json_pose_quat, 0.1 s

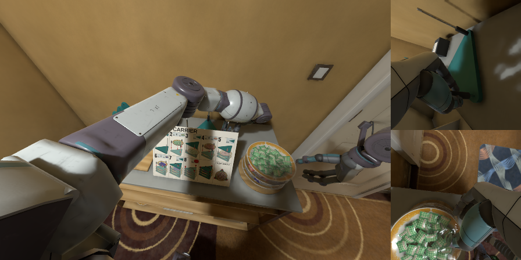R 540 -296 208, 16 69 -71, -15 -69 -70, 48, tips 22 24 153, 30 92 155, 6 93 154. L 706 59 83, -47 21 -86, -36 -93 -3, 3, tips 22 -41 153, 24 -73 155, 8 -56 78. Base. Head 22 46. Camera 120 30 708, 65 26 -72, 37 -93 0
{"right": {"position": [0.540, -0.296, 0.208], "rotation": [0.378, -0.919, 0.101, -0.047], "gripper": 0.048, "thumb": [0.022, 0.024, 0.153], "index": [0.030, 0.092, 0.155], "middle": [0.006, 0.093, 0.154]}, "left": {"position": [0.706, 0.059, 0.083], "rotation": [0.065, -0.948, 0.171, 0.261], "gripper": 0.003, "thumb": [0.022, -0.041, 0.153], "index": [0.024, -0.073, 0.155], "middle": [0.008, -0.056, 0.078]}, "base": [0.000, 0.000, 0.000], "head": [0.384, 0.798]}

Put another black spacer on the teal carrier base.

{"right": {"rotation": [0.379, -0.919, 0.101, -0.047], "thumb": [0.022, 0.023, 0.153]}, "left": {"position": [0.706, 0.058, 0.068], "rotation": [0.061, -0.952, 0.149, 0.259], "gripper": 0.000, "thumb": [0.023, -0.051, 0.150], "index": [0.025, -0.063, 0.152]}}
